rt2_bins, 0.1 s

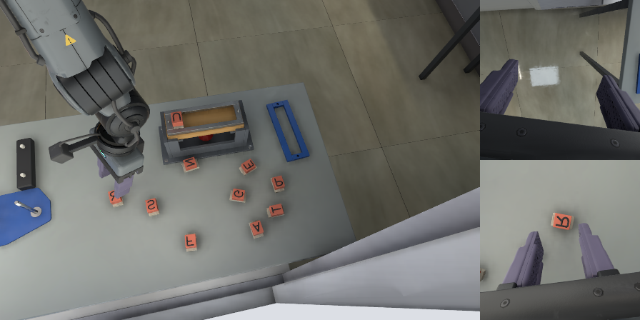R 273 -601 908, 8 -35 -93, -97 -24 0, 44. L 506 91 1130, 11 -13 -99, -49 -87 6, 94. Base. Camera 564 -507 1536, -33 22 -92, 45 89 5

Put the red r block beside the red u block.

0 129 127 125 126 127 114 136 128 128 128 128 128 128 0 128 128 128
